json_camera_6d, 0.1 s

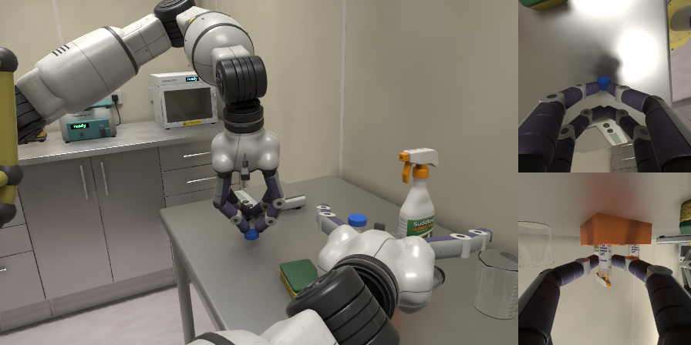R 239 116 681, 47 -10 88, -88 -11 46, 20, tips 29 -21 233, 29 24 233, -29 132 227, -29 -132 227. L -20 106 931, 4 86 50, -100 4 2, 10, tips 29 14 234, 29 -22 234, -29 -10 233, -29 9 233. Camera 448, -4 -95 -31
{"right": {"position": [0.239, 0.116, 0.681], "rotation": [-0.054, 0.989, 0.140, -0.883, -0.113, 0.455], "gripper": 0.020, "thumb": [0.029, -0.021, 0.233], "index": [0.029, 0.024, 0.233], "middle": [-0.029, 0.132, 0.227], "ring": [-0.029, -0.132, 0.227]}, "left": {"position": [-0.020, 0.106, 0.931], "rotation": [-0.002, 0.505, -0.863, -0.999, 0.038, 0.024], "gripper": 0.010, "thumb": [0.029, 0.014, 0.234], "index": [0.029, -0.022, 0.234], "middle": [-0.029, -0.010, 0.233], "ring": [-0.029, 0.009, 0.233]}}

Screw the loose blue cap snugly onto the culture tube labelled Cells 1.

{"right": {"position": [0.239, 0.116, 0.681], "rotation": [-0.054, 0.989, 0.140, -0.883, -0.113, 0.456], "gripper": 0.005, "thumb": [0.029, 0.000, 0.224], "index": [0.029, -0.006, 0.220], "middle": [-0.029, 0.132, 0.227], "ring": [-0.029, -0.132, 0.227]}, "left": {"position": [-0.014, 0.075, 0.915], "rotation": [-0.002, 0.508, -0.862, -0.999, 0.036, 0.024], "gripper": 0.000, "thumb": [0.029, 0.003, 0.229], "index": [0.029, -0.005, 0.227], "middle": [-0.029, 0.004, 0.227], "ring": [-0.029, -0.005, 0.227]}}
